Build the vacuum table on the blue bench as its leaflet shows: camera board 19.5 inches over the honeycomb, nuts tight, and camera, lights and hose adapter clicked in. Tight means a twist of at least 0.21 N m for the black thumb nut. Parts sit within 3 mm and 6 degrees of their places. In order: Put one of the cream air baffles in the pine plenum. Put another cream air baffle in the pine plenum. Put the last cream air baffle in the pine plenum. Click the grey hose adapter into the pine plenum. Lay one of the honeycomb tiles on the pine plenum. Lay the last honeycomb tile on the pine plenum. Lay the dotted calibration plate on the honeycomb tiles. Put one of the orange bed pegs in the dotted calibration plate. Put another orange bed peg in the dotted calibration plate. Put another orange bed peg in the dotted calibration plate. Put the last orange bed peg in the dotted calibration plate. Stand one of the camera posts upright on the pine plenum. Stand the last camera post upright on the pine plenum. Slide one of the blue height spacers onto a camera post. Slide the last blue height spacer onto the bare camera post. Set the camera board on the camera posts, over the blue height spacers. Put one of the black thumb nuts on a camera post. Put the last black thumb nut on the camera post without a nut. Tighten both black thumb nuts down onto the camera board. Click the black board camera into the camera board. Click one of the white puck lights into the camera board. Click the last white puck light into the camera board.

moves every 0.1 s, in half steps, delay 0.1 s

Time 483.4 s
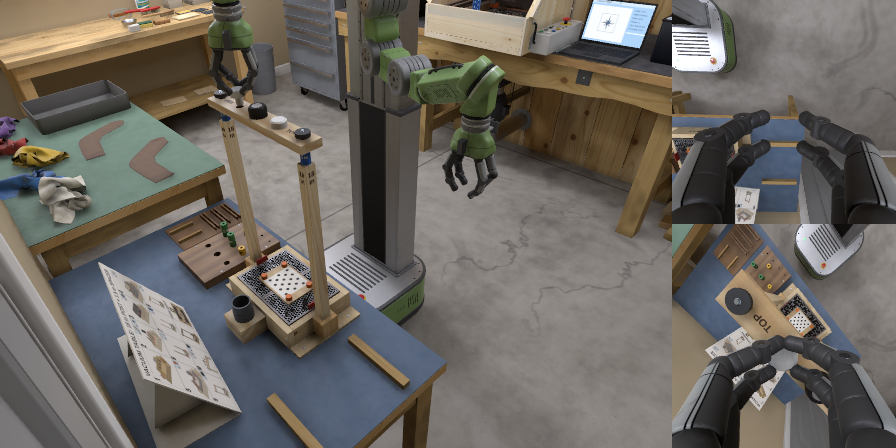C537 R438594508493600506600507501000t519494643i518507643m482514645r482483646e452548580 L567652478500600500565500424029t518523647i518477647m482477647r482523646e542609548

R501500511499500502500t499508496i500485492m500479490r500524489
R501498508497500503500t499507497i500486493m500480491r500523490
hold
R501498508499500502500
R501498508499500502500
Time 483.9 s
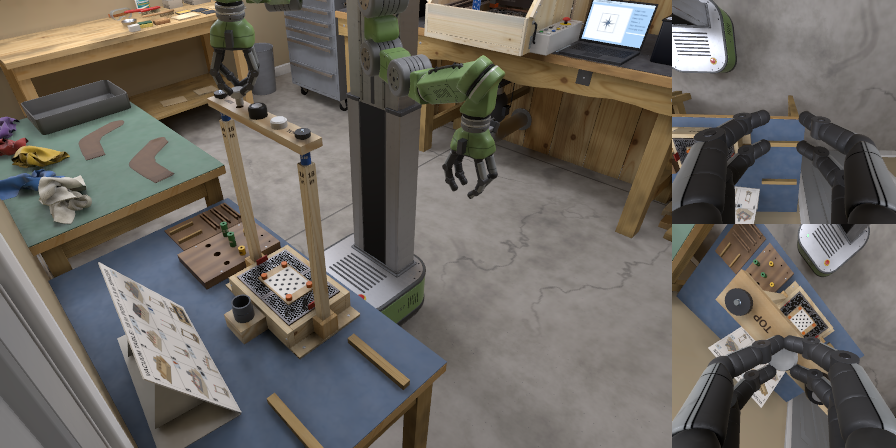C537 R438594508491599504600509501000t519494643i518507643m482514645r482483646e453551581 L567652478500600500565500424029t518523647i518477647m482477647r482523646e542609548

R501498508497500503500t499506497i500488494m500482492r500521491
Rt499505497
R502500507i500489494m500483492r500520491
Ri500489495
hold
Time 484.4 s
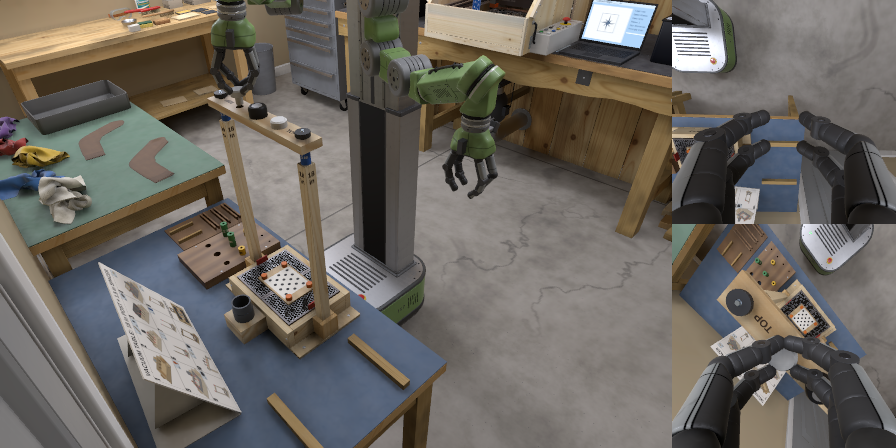C537 R438594509489599503599511501000t519494643i518507643m482514645r482483646e454553581 L567652478500600500565500424029t518523647i518477647m482477647r482523646e542609548

Ri500488494m500482492r500521491
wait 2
R501500506
R500502503
R499502502
hold
R501500506
hold
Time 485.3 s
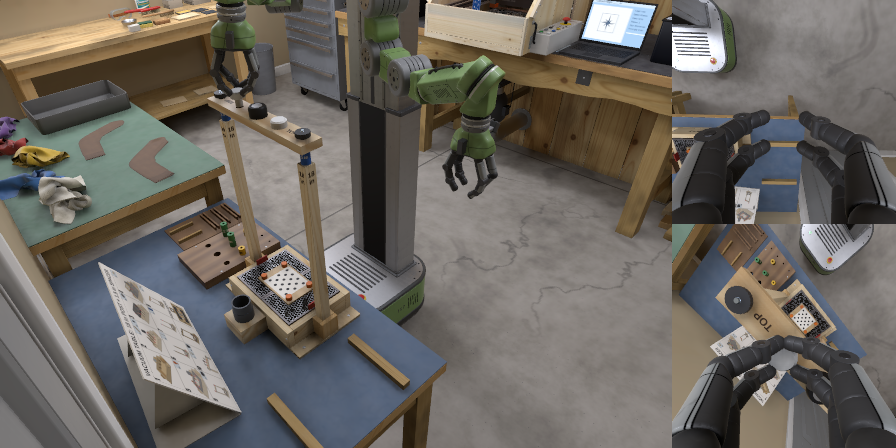C537 R438595508489599503599511501000t519494643i518507643m482514645r482483646e454553580 L567652478500600500565500424029t518523647i518477647m482477647r482523646e542609548

hold
hold
R501500506
hold
R499502507
R499504507
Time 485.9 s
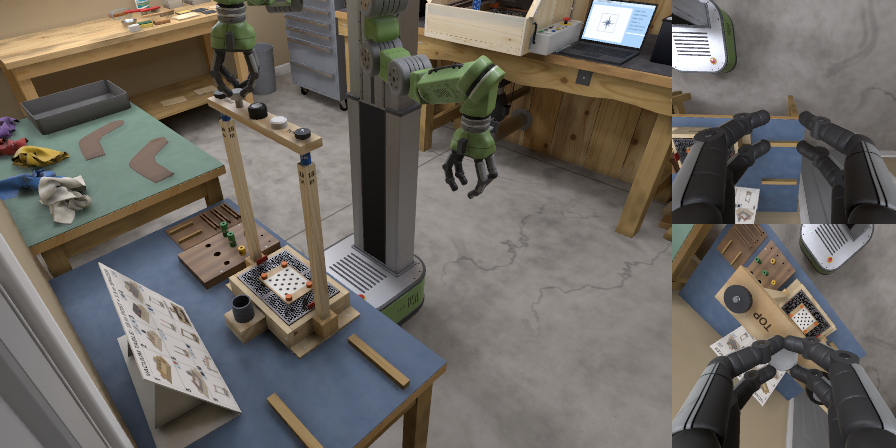C537 R438595508489599503599511501000t519494643i518507643m482514645r482483646e454553580 L567652478500600500565500424029t518523647i518477647m482477647r482523646e542609548

R499506507
R502504507
R502502507
hold
hold
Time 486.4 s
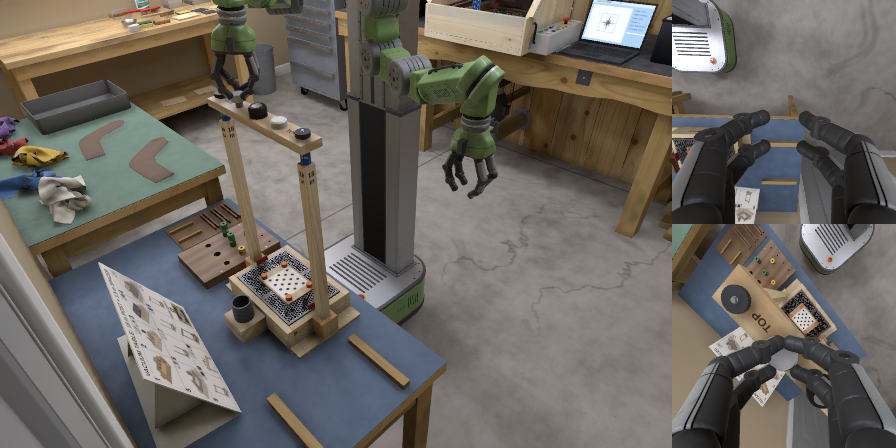C537 R438597508489599503599511501000t519494643i518507643m482514645r482483646e454554580 L567652478500600500565500424029t518523647i518477647m482477647r482523646e542609548

R499508507
R499516507
R501516506t499507497i500486493m500480491r500523490
R501516506t499509495i500483490m500477488r500527487
R499512504501500498500t499512494i500480489m500474486r500530485
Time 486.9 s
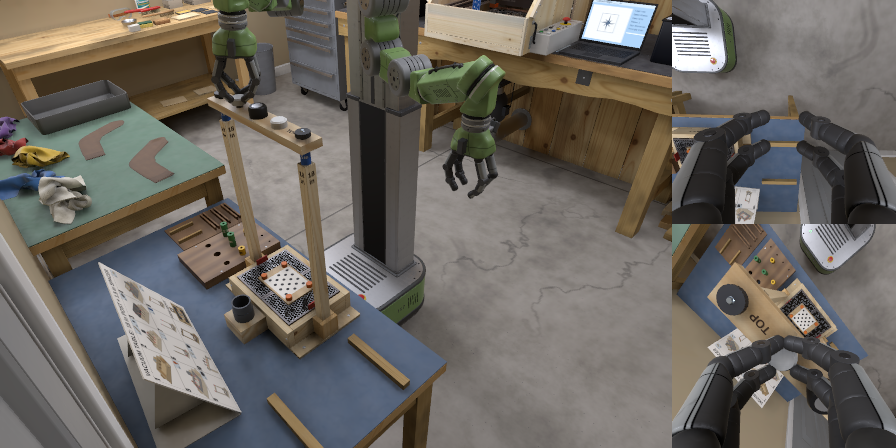C537 R438599508489599503599511501000t519494643i518507643m482514645r482483646e454557580 L567652478500600500565500424029t518523647i518477647m482477647r482523646e542609548

R500516503t499512493i500479488m500472485r500531484
R500518503503500500500
R500520503t499512493
R500524503
R499524502
